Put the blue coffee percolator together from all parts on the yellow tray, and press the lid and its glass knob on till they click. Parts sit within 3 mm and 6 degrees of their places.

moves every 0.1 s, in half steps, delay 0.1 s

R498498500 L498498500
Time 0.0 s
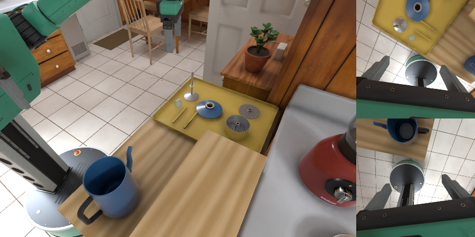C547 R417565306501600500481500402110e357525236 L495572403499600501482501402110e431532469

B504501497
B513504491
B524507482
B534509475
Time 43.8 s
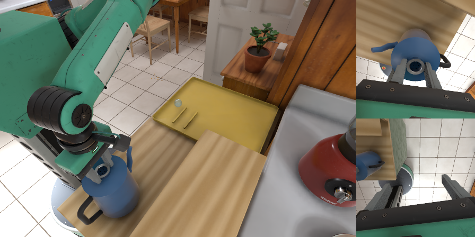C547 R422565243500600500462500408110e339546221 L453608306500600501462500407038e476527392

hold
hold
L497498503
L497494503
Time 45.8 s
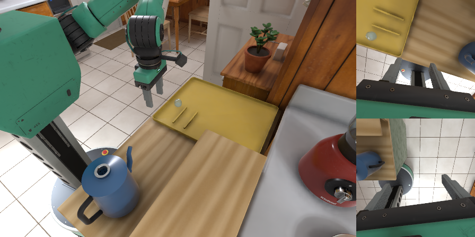C547 R422565243500600500462500408110e339547221 L482603373499600500462499407060e481530465

L542510597e477536593
L541512596501500497500e472540588
L539524592e473544579
L536538585e475546569
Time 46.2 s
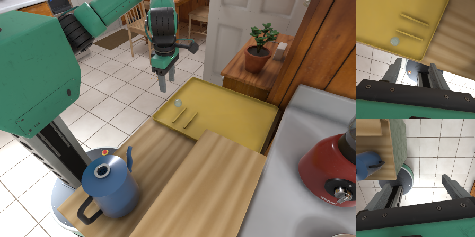C547 R422565243500600500462500408110e339547221 L489606392500600499462499408060e476537481

L531558572e482548554
L525576559e488546538
L517588540e498542520
L508588525e507548510
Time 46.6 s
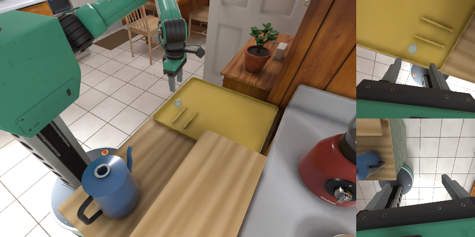C547 R422565243500600500462500408110e339547221 L496624407500600500462500408060e471550495

L503572512e512546502
L500550504
L498524501
hold
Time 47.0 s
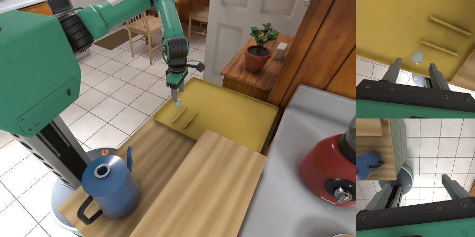C547 R422565243500600500462500408110e339546221 L496636409500600500462500407060e473557496

L497498499
hold
L500502500
L500520496
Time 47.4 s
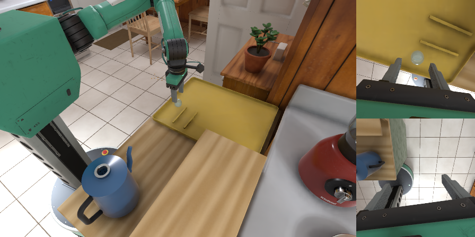C547 R422565243500600500462500408110e339546221 L496636409500600500462500407060e473557495

L501538491
L500544496
L500538500
L496522502
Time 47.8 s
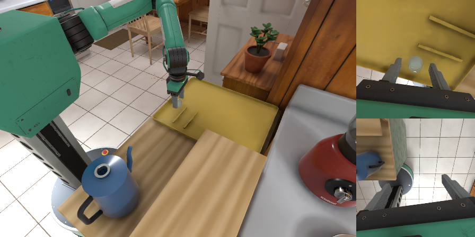C547 R422565243500600500462500408110e339546221 L497645407500600500462500408060e476560493

hold
hold
L501498502500500500460
L501498502500500500460
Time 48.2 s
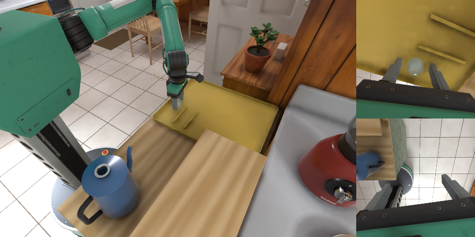C547 R422565243500600500462500408110e339546221 L497646407500600500462500408047e476560493

L498498501500500500460
L498498501500500500490
L498498501500500500490
L498500501500500500490
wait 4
L499472503
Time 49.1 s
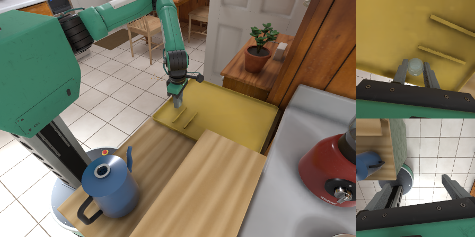C547 R422565243500600500462500408110e339546221 L497646407500600500462500408033e476560492

L499442503
L498416501e487472510
L496402502e485464506
L497394499e485464506
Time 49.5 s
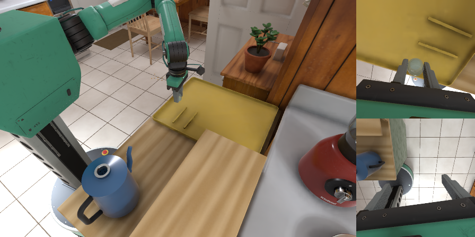C547 R422565243500600500462500408110e339547221 L497632408500600500462500407033e472555495

L497394497e489466500
L493398488e496462491
L487402475e504458479
L476416454e513452460
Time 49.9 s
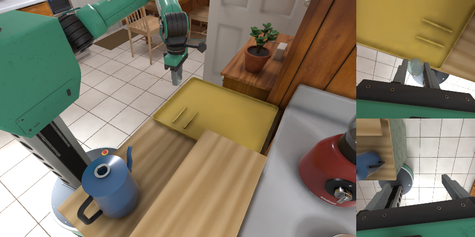C547 R422565243500600500462500408110e339546221 L496609405500600500462500408033e471546494

L467434434e523450442
L461456419e529452426
L457478410e532456417
L455494406e531462410
